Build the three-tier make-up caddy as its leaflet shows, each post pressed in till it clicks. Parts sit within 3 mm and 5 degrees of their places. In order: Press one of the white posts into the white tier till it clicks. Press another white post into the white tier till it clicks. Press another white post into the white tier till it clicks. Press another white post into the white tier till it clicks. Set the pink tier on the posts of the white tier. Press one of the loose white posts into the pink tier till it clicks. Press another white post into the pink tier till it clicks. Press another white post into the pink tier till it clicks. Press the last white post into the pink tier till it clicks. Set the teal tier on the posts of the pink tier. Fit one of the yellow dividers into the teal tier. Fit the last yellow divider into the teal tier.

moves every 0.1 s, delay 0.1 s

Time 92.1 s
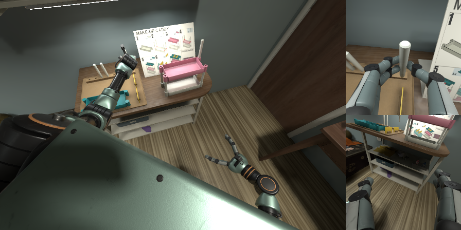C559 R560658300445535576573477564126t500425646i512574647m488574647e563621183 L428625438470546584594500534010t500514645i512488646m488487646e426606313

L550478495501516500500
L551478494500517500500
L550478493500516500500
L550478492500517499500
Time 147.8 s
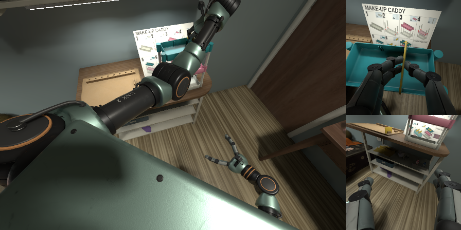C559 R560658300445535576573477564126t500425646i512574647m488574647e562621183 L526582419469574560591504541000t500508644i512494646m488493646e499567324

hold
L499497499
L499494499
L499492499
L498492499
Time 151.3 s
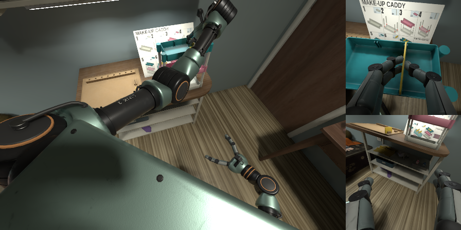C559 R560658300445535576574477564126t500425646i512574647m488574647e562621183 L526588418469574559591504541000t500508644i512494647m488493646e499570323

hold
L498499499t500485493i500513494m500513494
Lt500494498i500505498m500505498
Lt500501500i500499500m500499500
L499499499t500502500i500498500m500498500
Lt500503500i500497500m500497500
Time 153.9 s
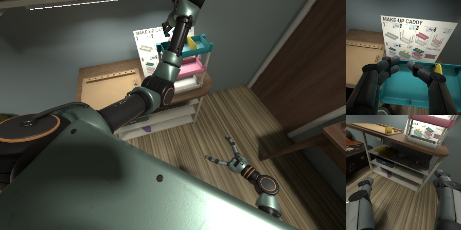C559 R560658300445535576573477564126t500425646i512574647m488574647e562621183 L496575416470573561592504540015t500517645i512484647m488484647e486583326

L447511487501501501500
L450517485501501501500
L453524483500502501500
L460530482
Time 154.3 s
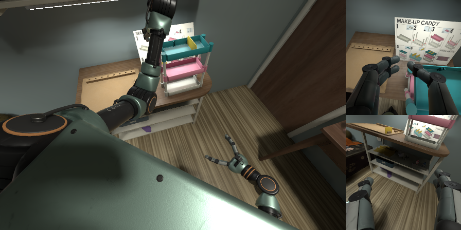C559 R560658300445535576573477564126t500425646i512574647m488574647e562621183 L474580411471572563592504538015t500517645i512484647m488484647e468596325

L465536482500501500500
L470542481
L474544482
L478547482
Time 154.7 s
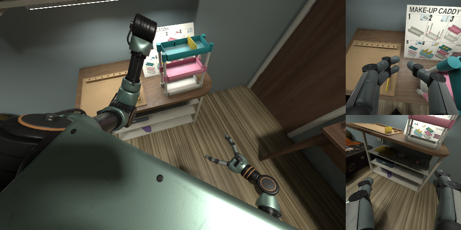C559 R560658300445535576573477564126t500425646i512574647m488574647e563621183 L459595404472571564593505536015t500517645i512484647m488484647e447607317

L481547483499501500500
L483549483
L484548484
L485551484
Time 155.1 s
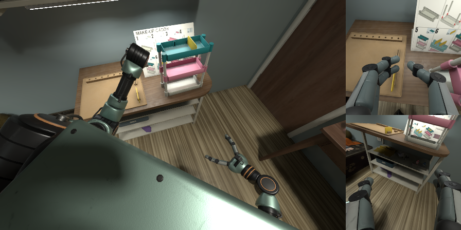C559 R560658300445535576573477564126t500425646i512574647m488574647e563621184 L451615397472572564593505535015t500517645i512484647m488484647e430614303

L486550485499500500500
L487548485
L488544486499500500500
L490533489
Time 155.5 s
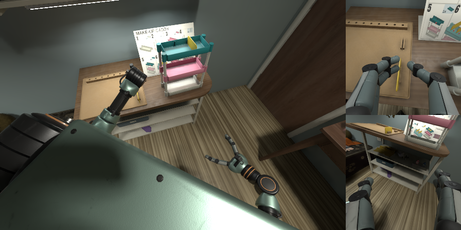C559 R560658300445535576573477564126t500425646i512574647m488574647e563621184 L445636391472572563593506535015t500517645i512484647m488484647e420617290

L494521492
L497510496
hold
L500499499
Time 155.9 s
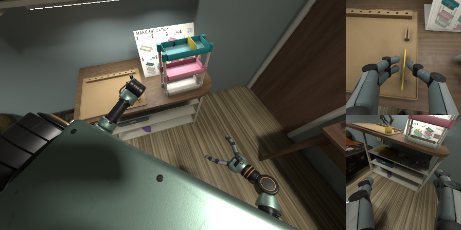C559 R560658300445535576573477564126t500425646i512574647m488574647e563621184 L442647388472573563593506535015t500517645i512484647m488484647e418618284

hold
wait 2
L501498499
hold
hold
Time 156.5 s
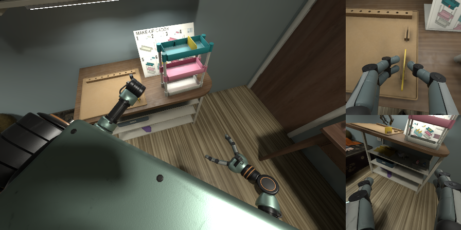C559 R560658300445535576573477564126t500425646i512574647m488574647e563621184 L442647388472573562593506535015t500517645i512484647m488484647e418618284

hold
L500504499
L500510499
L500514499
L501514499t500496500i500505500m500504500
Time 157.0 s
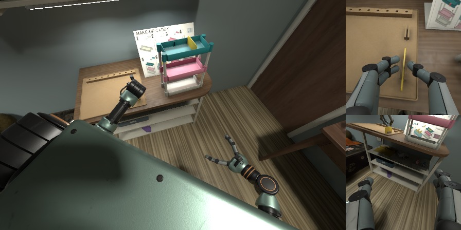C559 R560658300445535576573477564126t500425646i512574647m488574647e563621184 L442649388472573562593506535015t500517645i512484647m488484647e419618284

L500514499i500506500m500505500
L500511499t500496500i500506500m500505500
L500507499t500496500i500506500m500505500
Lt500496500i500506500m500505500
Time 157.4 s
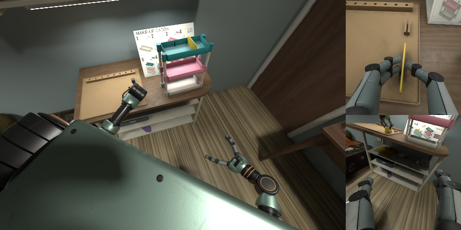C559 R560658300445535576573477564126t500425646i512574647m488574647e563621184 L442655388472573562593506535007t500513645i512489647m488488647e421620282

Lt500496500i500505500m500505500
Lt500500501i500502499m500503500
Lt500493496i500507496m500506497
Lt500485492i500512494m500511494
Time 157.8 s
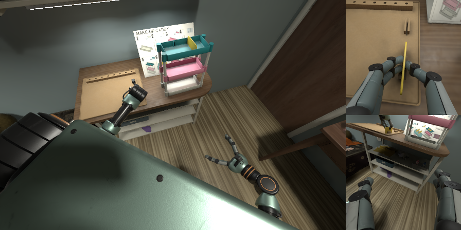C559 R560658300445535576573477564126t500425646i512574647m488574647e563621184 L443656388472573563593506535001t500511646i512493648m488492647e421620282

Lt500479488i500516492m500515492
hold
L500497499t500481490
L500492499
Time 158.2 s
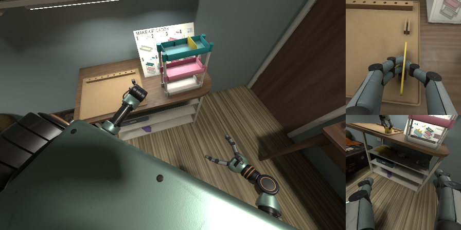C559 R560658300445535576573477564126t500425646i512574647m488574647e563621184 L443656388472573562593506535000t500509644i512494646m488493646e421620282

L500486499
L500481499
L500478500
L505470503
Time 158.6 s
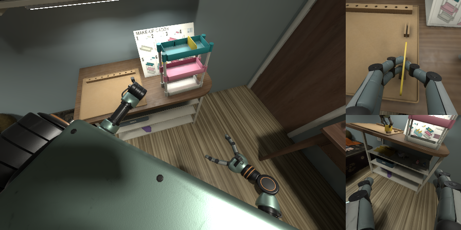C559 R560658300445535576573477564126t500425646i512574647m488574647e563621184 L443651388472573562593506535000t500509644i512494646m488493646e420619283

L510463507
L515455510501500500500
L518451513
L519450513501499501500
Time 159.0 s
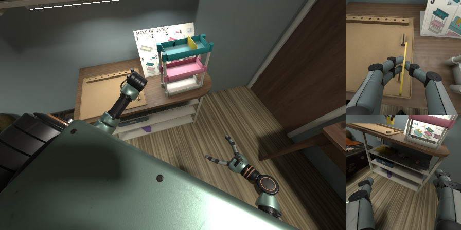C559 R560658300445535576573477564126t500425646i512574647m488574647e563621184 L446637391472572563593505535000t500509644i512494646m488493646e422618290

L519449513502500501500
L518449513
L518448513501500501500
L518450512501500501500
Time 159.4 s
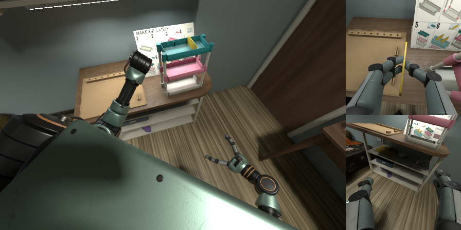C559 R560658300445535576574477564126t500425646i512574647m488574647e563621184 L454615397472571564593505535000t500509644i512494646m488493646e435616302

L519449512502501501500
L520448513
L521449512
L525452512501500500500
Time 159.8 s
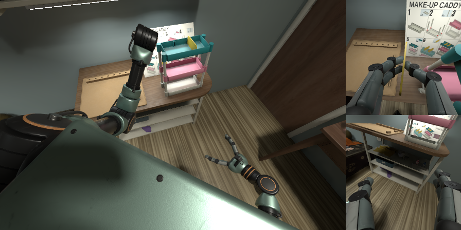C559 R560658300445535576574477564126t500425646i512574647m488574647e563621183 L462594403471570566594506535000t500509644i512494646m488493646e450609315

L530454512
L536461511
L542469509500499500500
L549480508499498500500
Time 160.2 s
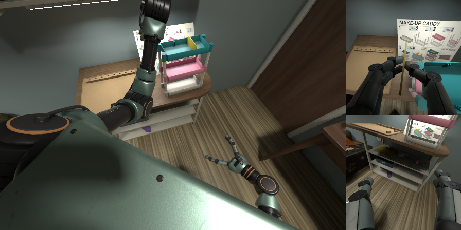C559 R560658300445535576574477564126t500425646i512574647m488574647e562621183 L474576408471570566594506535000t500509644i512494646m488493646e469596324

L553489506499498499500
L553498503498498499500
L548503501498497499500
L535504500499498499500
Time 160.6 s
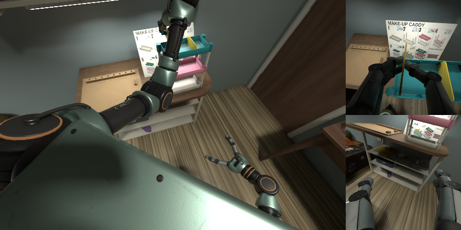C559 R560658300445535576574477564126t500425646i512574647m488574647e562621183 L496571411470572563593506537000t500509644i512494646m488493646e488585324

L523503500499499499500
L510502500
L502500499500500499500
hold
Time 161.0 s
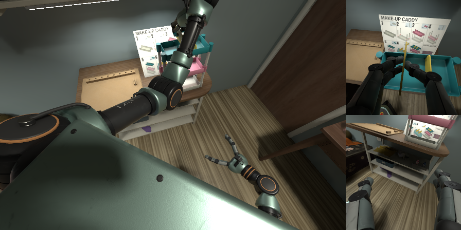C559 R559658300445535576574477564126t500425646i512574647m488574647e562621183 L507573412469573561592506540000t500509644i512494646m488493646e494579322

L499499499
L499500499
L499504499501498499500
L498509499501497498500
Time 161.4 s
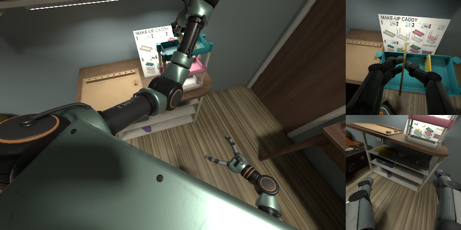C559 R560658300445535576573477564126t500425646i512574647m488574647e562621183 L507573412469573561592506540000t500509644i512494646m488493646e494580322

L498512499501498498500
L498512499
L498510499
L499508499
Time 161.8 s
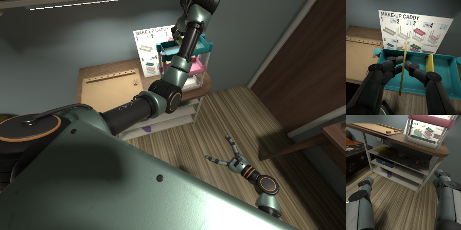C559 R560658300445535576573477564126t500425646i512574647m488574647e562621183 L507578412469573561591503542000t500509644i512494646m488493646e494583321

hold
L499501499
hold
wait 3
L498499499
